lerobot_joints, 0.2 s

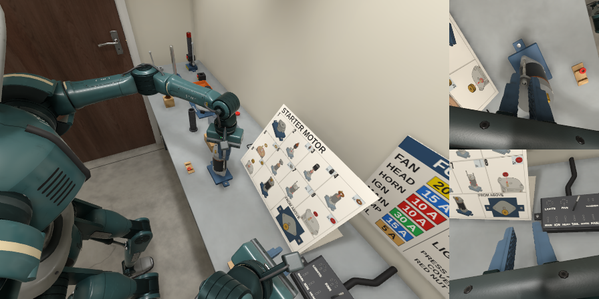R joints 47 76 -45 116 -118 50 29, 533 -331 198, 75 19 -64, 24 -97 -1, 24. L joints 90 12 -89 68 -90 91 -72, 545 41 147, 0 0 -100, -80 60 0, 14. Torso joints 411. Base. Camera 352 -404 673, 28 64 -71, 93 -37 3
{"right_j1.pos": 47.5, "right_j2.pos": 76.3, "right_j3.pos": -45.3, "right_j4.pos": 116.1, "right_j5.pos": -118.5, "right_j6.pos": 50.4, "right_j7.pos": 28.7, "right_grip.pos": 22, "left_j1.pos": 90.5, "left_j2.pos": 12.3, "left_j3.pos": -89.1, "left_j4.pos": 67.7, "left_j5.pos": -90.2, "left_j6.pos": 91.1, "left_j7.pos": -71.7, "left_grip.pos": 12, "t1.pos": 411.1, "forward.pos": 0.0, "left.pos": 0.0, "turn_left.pos": 0.0}

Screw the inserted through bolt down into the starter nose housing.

{"right_j1.pos": 47.3, "right_j2.pos": 76.4, "right_j3.pos": -45.3, "right_j4.pos": 116.1, "right_j5.pos": -118.6, "right_j6.pos": 50.2, "right_j7.pos": 28.7, "right_grip.pos": 22, "left_j1.pos": 91.2, "left_j2.pos": 12.3, "left_j3.pos": -90.6, "left_j4.pos": 67.6, "left_j5.pos": -89.0, "left_j6.pos": 90.2, "left_j7.pos": -45.2, "left_grip.pos": 12, "t1.pos": 412.3, "forward.pos": 0.0, "left.pos": 0.2, "turn_left.pos": 0.0}
